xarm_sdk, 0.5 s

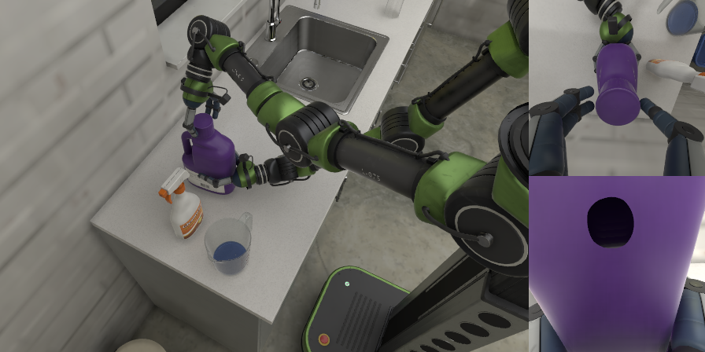R 699 17 1008, 99 10 -4, 10 -99 0, 84, tips 0 -52 144, 12 50 146, -12 50 147. L 702 17 1189, 0 0 -100, 0 100 0, 63, tips 0 40 146, 12 -40 147, -12 -39 146. Camera 253 552 1952, 25 -50 -83, -88 -47 2
right.set_servo_cartesian([699.1, 16.9, 1007.7, 174.6, -87.7, 11.3])
right.set_gripper_position(569)
right.move_thumb(0.0, -51.6, 144.4)
right.move_index(11.5, 49.9, 146.4)
right.move_middle(-11.5, 49.9, 146.7)
left.set_servo_cartesian([702.4, 16.8, 1188.9, 179.9, -0.2, 180.0])
left.set_gripper_position(422)
left.move_thumb(0.0, 40.4, 145.6)
left.move_index(11.5, -39.7, 146.8)
left.move_middle(-11.5, -39.0, 146.5)

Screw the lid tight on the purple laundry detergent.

right.set_servo_cartesian([698.5, 17.1, 1010.2, 175.6, -87.9, 10.3])
right.set_gripper_position(468)
right.move_thumb(0.0, -22.6, 141.4)
right.move_index(11.5, 26.0, 144.4)
right.move_middle(-11.5, 26.0, 144.7)
left.set_servo_cartesian([701.5, 17.0, 1189.1, 180.0, -0.2, 180.0])
left.set_gripper_position(351)
left.move_thumb(0.0, 35.4, 145.6)
left.move_index(11.5, -34.7, 146.8)
left.move_middle(-11.5, -34.0, 146.5)
